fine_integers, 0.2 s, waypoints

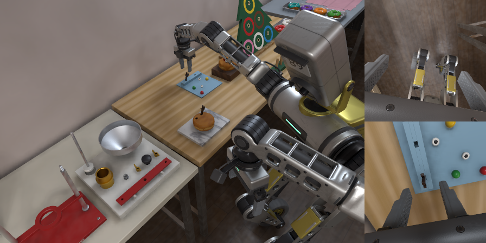R 204 -737 102, 0 1 -100, -41 91 1, 44. L 374 153 282, 0 0 -100, 0 -100 0, 110. Base. Camera 610 500 909, -20 -71 -67, -93 35 -9
20445,-73697,10191,-6618,30667,127,4445,37369,15279,28182,31412,11,16,11000,0,0,0

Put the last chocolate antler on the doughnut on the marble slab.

20534,-73808,9523,-6626,30708,17,4445,37375,15301,28174,31415,13,11,11000,-3,1,-2
